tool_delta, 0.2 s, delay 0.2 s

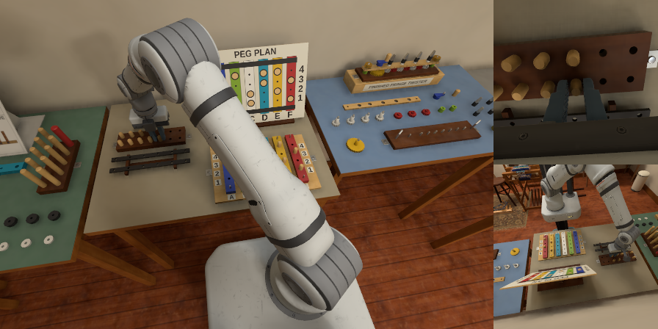R -309 650 549, 0 100 0, 99 0 16, 18. Base. Camera 675, 0 83 55, 100 0 0

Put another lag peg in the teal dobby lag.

R500500498500500500482 B500500500
